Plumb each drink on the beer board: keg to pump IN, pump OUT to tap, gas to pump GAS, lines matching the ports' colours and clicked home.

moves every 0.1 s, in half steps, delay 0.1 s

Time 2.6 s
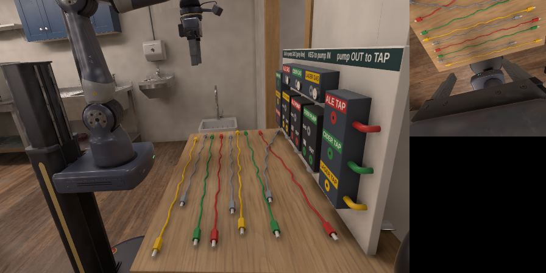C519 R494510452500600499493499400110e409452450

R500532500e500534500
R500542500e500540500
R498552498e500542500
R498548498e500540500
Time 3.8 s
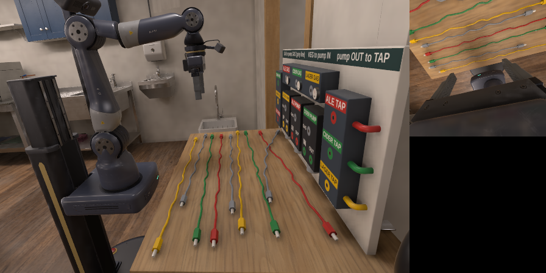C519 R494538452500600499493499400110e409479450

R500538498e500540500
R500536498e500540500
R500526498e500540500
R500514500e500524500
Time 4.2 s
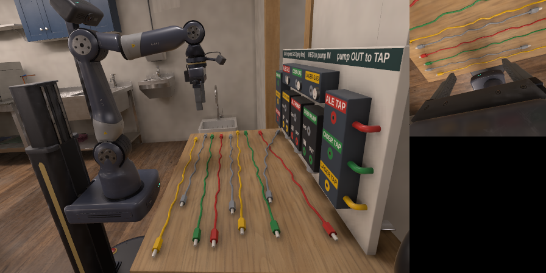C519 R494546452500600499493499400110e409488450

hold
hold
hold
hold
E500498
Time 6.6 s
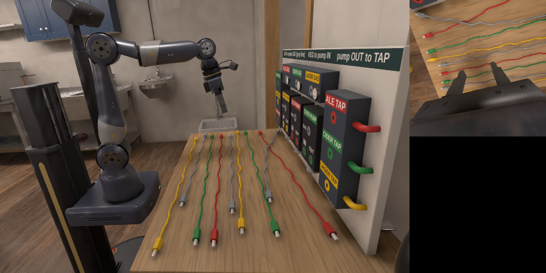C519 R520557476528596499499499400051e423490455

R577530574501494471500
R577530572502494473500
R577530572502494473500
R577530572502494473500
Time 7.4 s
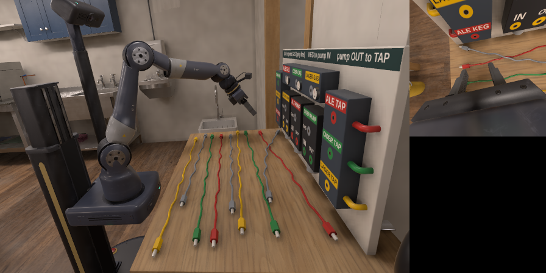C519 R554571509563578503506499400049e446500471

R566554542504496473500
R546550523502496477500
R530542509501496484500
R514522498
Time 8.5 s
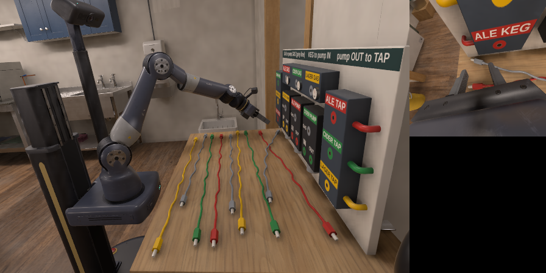C519 R567584517576564508510500401049e456507477

hold
R498498498
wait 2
R510506500500506502500
R523516502501514504500
R533524505501520506500
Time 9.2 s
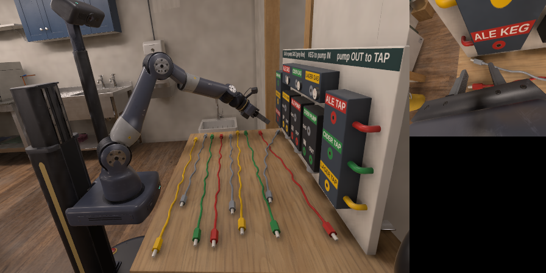C519 R569586518575566504505500400049e458510478

R541528505501522508500
R545534505501522508500
R543534503501520508500
R535530500501514504500
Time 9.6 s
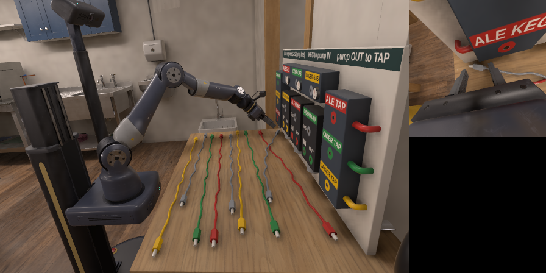C519 R578593519572570494491500400049e468521485

R524524496
R512512496
hold
R498498498
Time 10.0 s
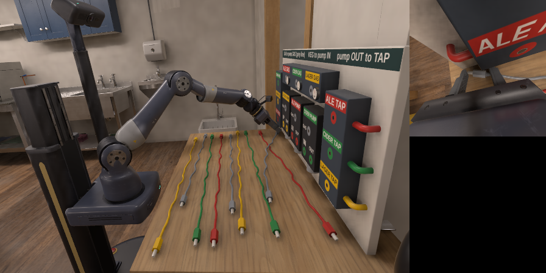C519 R583597519570570490486500401049e472526486

hold
hold
R500502498
R500508498500500502500
R500508498
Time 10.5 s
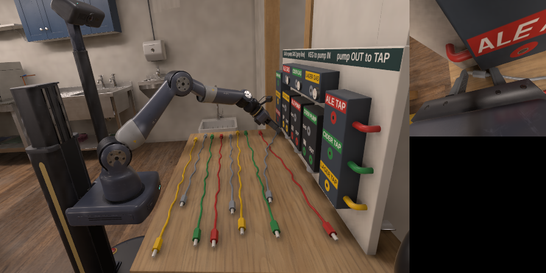C519 R583598519570571491486500401049e472526486

R498506500
R498506500
R498508498
R498506498
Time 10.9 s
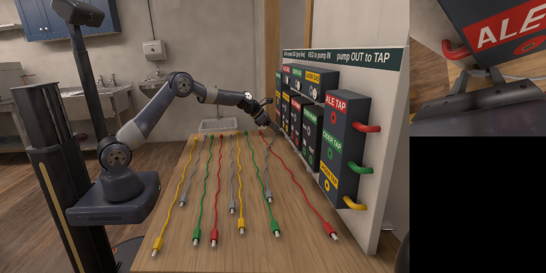C519 R583600519570571491486500401049e472527486

R498498498
hold
R500496498
hold
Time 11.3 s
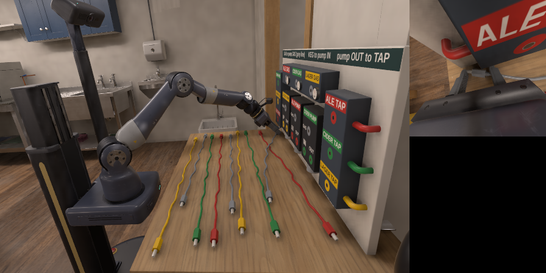C519 R583600519570571491486500401049e472527486

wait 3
R498496498500498498500
R497496496500498498478
R497496496
hold
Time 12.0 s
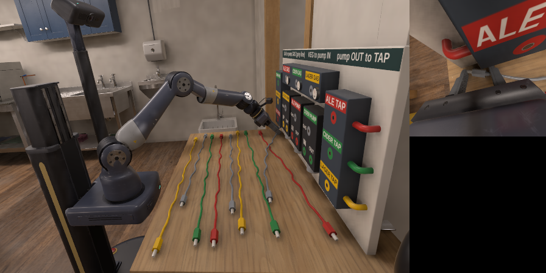C519 R583600519570570491487500401040e472526486

hold
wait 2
R496498499500500500493
R488498500
R478498500
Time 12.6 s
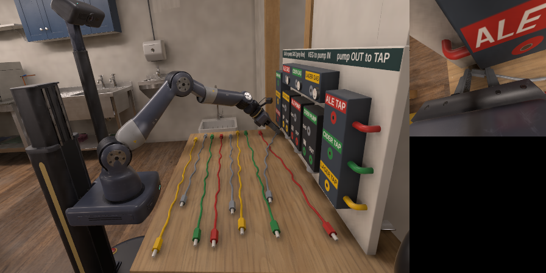C519 R582600519571570491487500401033e471526486

R472498501500500500504
R474498500
R484498501
R494498499500500502510
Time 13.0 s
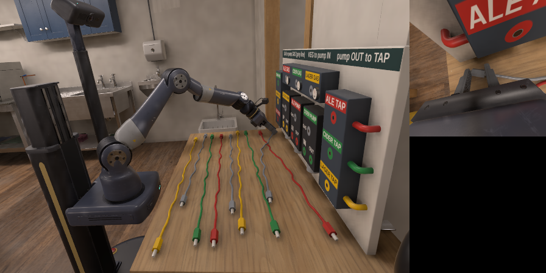C519 R577600519571570491487500401033e469523486

hold
hold
hold
hold
R498496498500494498500
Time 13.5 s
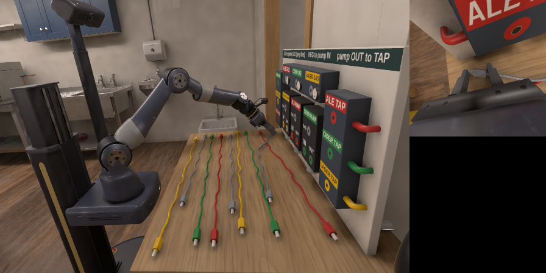C519 R577600519570571491487500401043e469523486

R498496498500488498500
R498496498500480500497
R498500498500472500500
R496500499500468500500
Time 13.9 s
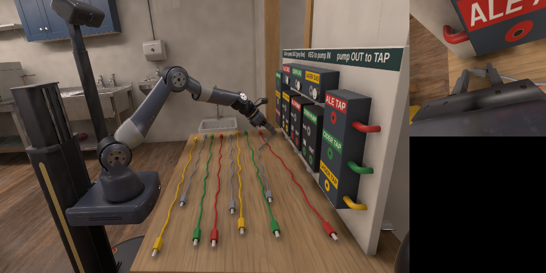C519 R577600519571571501502500400040e468520482

R496498501500466500500
R496498499500466500500
R496498499500466500500
R496496499500466500500
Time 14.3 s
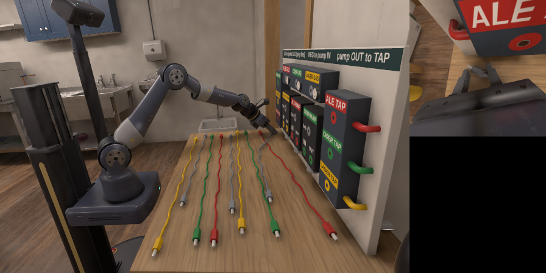C519 R576600519568571519527500404040e468518477

R496498499500466500500
R496498499500468500500
R494498499500472500500
R496496501500478500500
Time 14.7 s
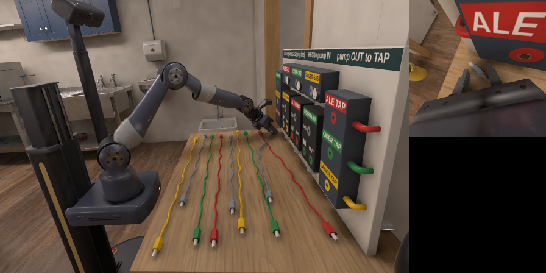C519 R576600519562571534549500413040e469517473

R496498501500484500500
R498498498502490500500
R498498498
R498498498500500500500
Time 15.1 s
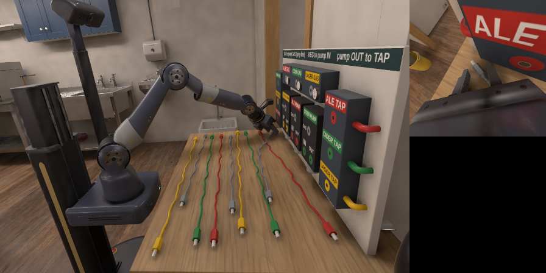C519 R576600519559571539556500417040e470518472

hold
hold
R500496500503500495500
R500496500507500491500
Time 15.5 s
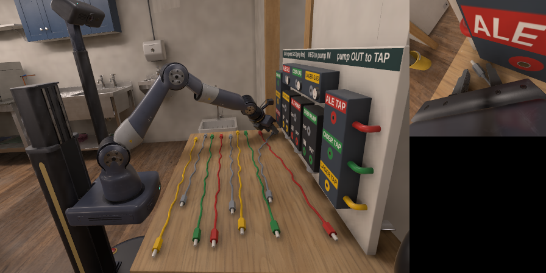C519 R576600519559571539555500417040e470518472

R502496500506500489500
R502496500507502491500
R500498498
R500498498502500498500
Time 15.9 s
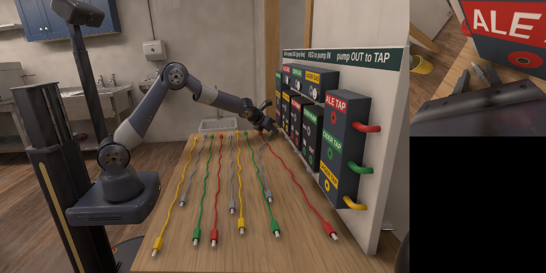C519 R576600520564565542555500416040e470517472

hold
R498498498500500500460
hold
hold
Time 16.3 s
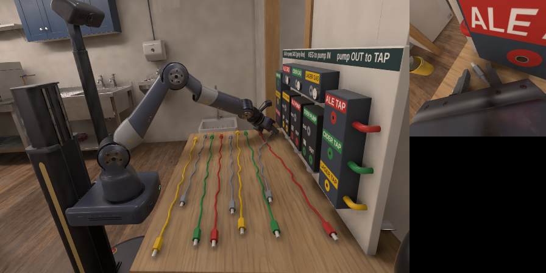C519 R576599520564564542555500416030e470517471

hold
hold
hold
hold
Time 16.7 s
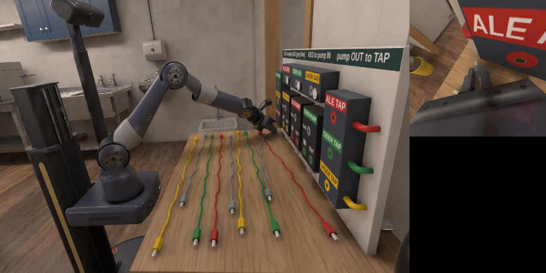C519 R576598520564564542555500416015e470517471

hold
hold
R500498498500500500500
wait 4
R498498498500500500514
hold
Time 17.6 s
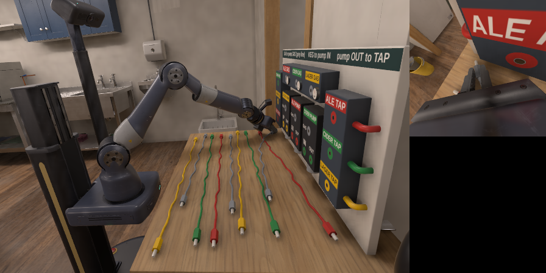C519 R576598520564564542555500416016e470517471

hold
hold
hold
hold
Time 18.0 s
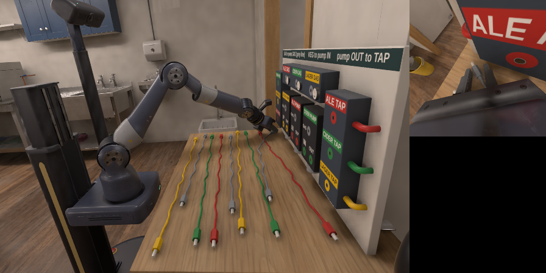C519 R576598520564564542555500416028e470517471

hold
R498502498
R498510498
R498512498
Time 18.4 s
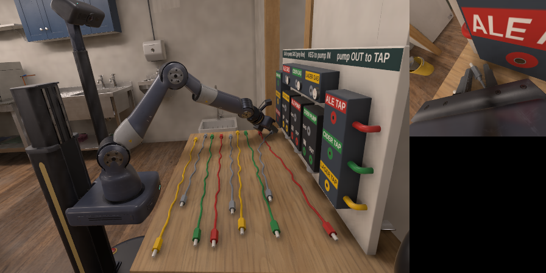C519 R576599520564564542555500416028e470517471

R498510498
R498506498
R498506498
R498498498
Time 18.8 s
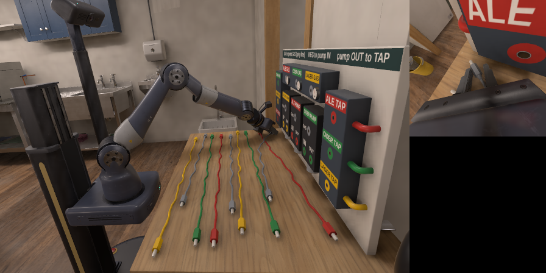C519 R576601520564564542555500416028e470518472

hold
hold
hold
hold
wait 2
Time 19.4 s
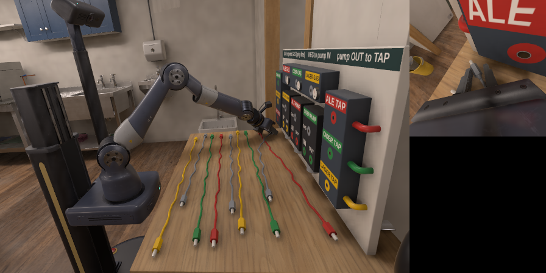C519 R576601520564564542555500416028e470518472

R500496498500500500471
hold
hold
hold
hold
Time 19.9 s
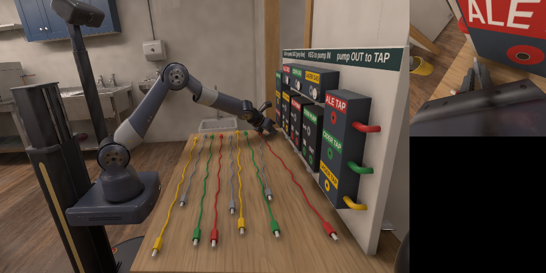C519 R576601520564564542555500416017e470518472

hold
R496478499
R491456495500502500500
R476434488500510500500
R458422481500518500500
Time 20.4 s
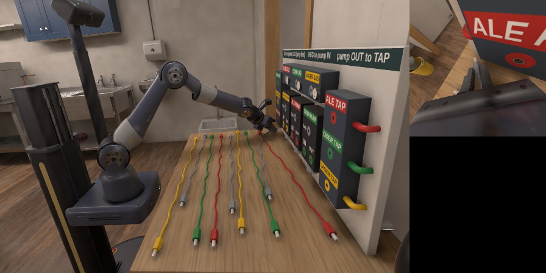C519 R575595519565564541554500416017e466513470

R447414474500522500500
R444414471500526500500
R442416467500526502500
R441418465500526502500
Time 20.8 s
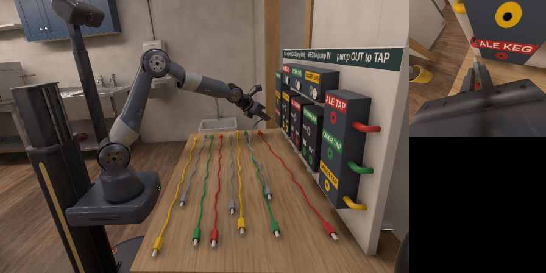C519 R564576514571564530538500408017e449501467

R446424454498528500500
R450434442498530500500
R458448420500532500500
R470468406500530502500
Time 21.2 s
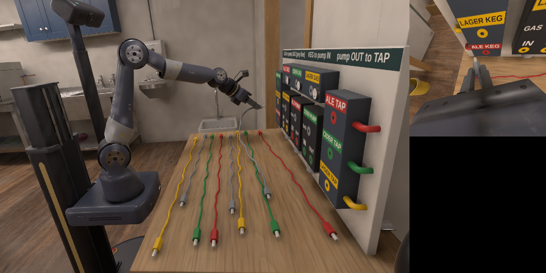C519 R551560500576564511515499401017e433493462

R481486398500528502500
R491496396500528500500
R515504406500524500500
R537508421500518500500
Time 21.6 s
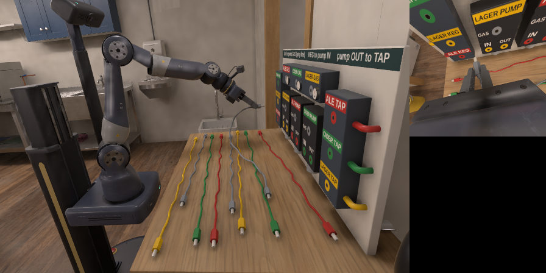C519 R550558479576564496495500400017e429492457

R545508452500510500500
R539504479
R521500494
hold
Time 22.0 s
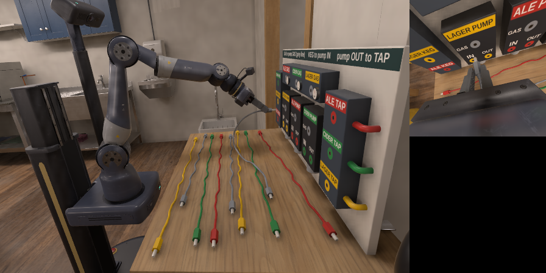C519 R558560472576565493491500400017e436494457

hold
hold
hold
hold
R513494492
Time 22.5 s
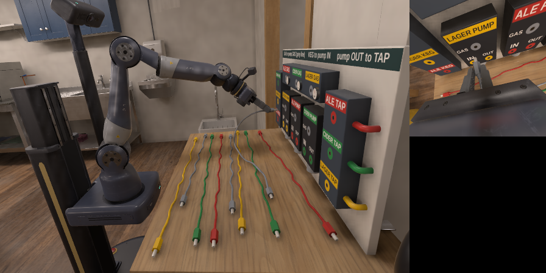C519 R559559472576564493491500400017e436494457

R528488483
R532492484
R531496491
R530496495
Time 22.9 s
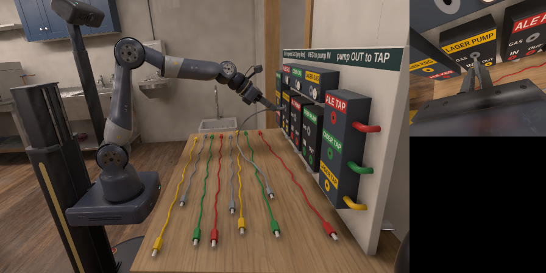C519 R565558470576565493491500400017e441495457

R528498497
R532498499500500498500
R532498497
R526498498
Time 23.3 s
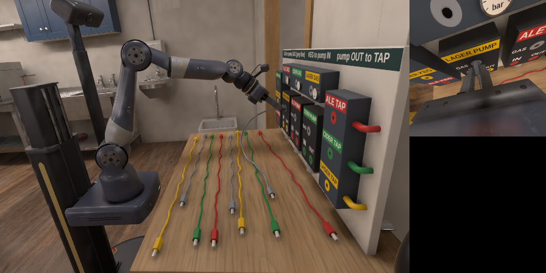C519 R569558469575566492490499400017e445497458

hold
hold
R516498499
R508498499
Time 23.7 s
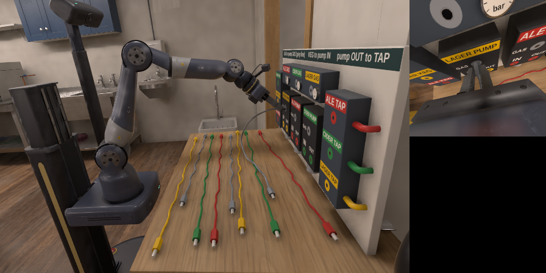C519 R569558469575566492490499400016e445497458

R502498500
R496498501
R496498501
hold
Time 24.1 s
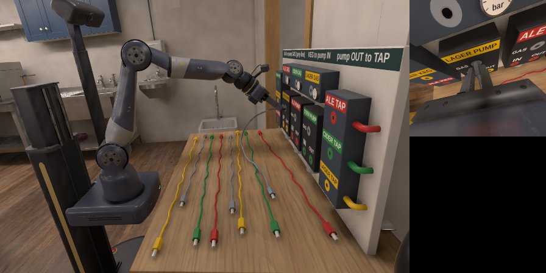C519 R569558469576565492490500400016e444497458

hold
R496496501500500498510
hold
R496498499
